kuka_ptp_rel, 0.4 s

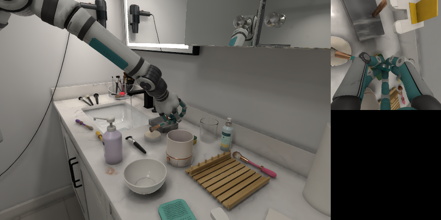R joints 56 43 86 53 25 4, 552 -571 113, 59 -26 -76, -27 -96 12, 23, tips 0 -22 145, 13 -6 146, 12 17 144, -11 12 146, -20 -3 145. Torso joints 700. Base. Camera -173 -737 415, 90 27 -34, 29 -96 2

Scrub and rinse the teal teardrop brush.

PTP_REL {A1 -0.19, A2 1.60, A3 -0.20, A4 2.40, A5 -0.93, A6 -2.51}
GRIP(8.2)
